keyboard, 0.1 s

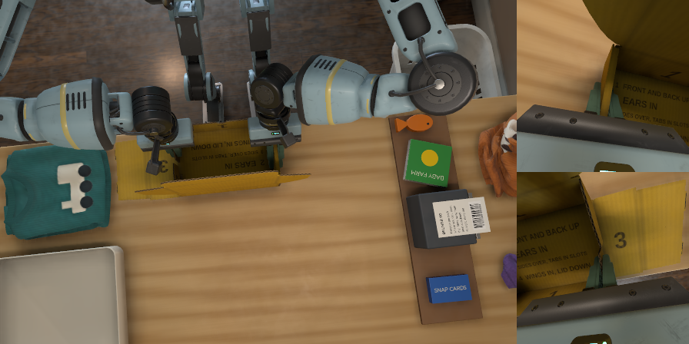R -189 902 185, 1 99 -16, -99 0 -11, 3. L 44 914 162, 6 80 -59, -99 -1 -11, 9. Base. Camera 942, 0 99 15, 100 0 0

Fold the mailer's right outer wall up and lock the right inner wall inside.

R> r3 w1 z19 L> a1 r6 z13
